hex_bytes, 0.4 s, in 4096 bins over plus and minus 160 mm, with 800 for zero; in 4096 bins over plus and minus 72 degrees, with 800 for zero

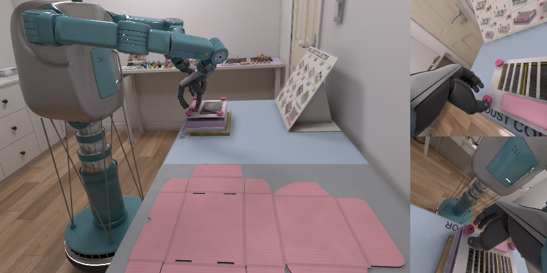R -70 303 1032, 0 100 0, -91 0 42, 32, tips 15 23 124, 24 70 125, 6 70 125. L -53 303 1228, 0 100 0, -71 0 -70, 32, tips 15 -23 124, 24 -70 125, 6 -70 125. Base. Camera 418, -2 39 92, 100 6 0

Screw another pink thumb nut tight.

800800800800800800AB8800800800800800800800800800800800800800800800ABA80080080080080080080080080075180B800
